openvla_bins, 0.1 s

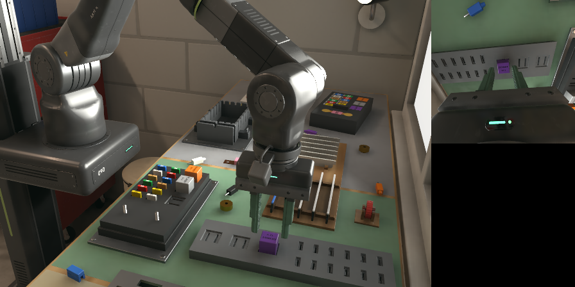R 89 134 656, 0 90 43, -95 -13 27, 37. Base. Camera 466, 0 -90 -43

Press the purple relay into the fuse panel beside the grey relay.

128 128 128 128 128 128 87 128 128 128
